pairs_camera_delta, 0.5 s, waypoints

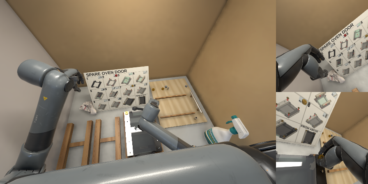R 85 119 723, 0 57 82, 37 -76 53, 14, tips 17 30 124, 25 60 124, 6 61 125, -14 43 56. L -303 -33 543, 0 57 82, 14 81 -57, 35, tips 17 -21 123, 26 -72 125, 6 -73 125, -13 -40 66. Base. Camera 710, 0 -57 -82

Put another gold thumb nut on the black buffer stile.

R: position x=+5 y=+0 z=+0 rotation rx=-0.1 ry=+0.0 rz=+0.3 grip=-14 thumb thumb_x=+1 thumb_y=+10 thumb_z=-3 index index_x=+0 index_y=-4 index_z=-1 middle middle_x=+0 middle_y=-4 middle_z=-2 ring ring_x=+0 ring_y=+0 ring_z=+0 | L: position x=+0 y=-1 z=+1 grip=-1 thumb thumb_x=+0 thumb_y=+0 thumb_z=+0 index index_x=+0 index_y=-1 index_z=-1 middle middle_x=+0 middle_y=-1 middle_z=+0 ring ring_x=+0 ring_y=-1 ring_z=-1 | base forward=+0 left=+0 turn_left=+0.0
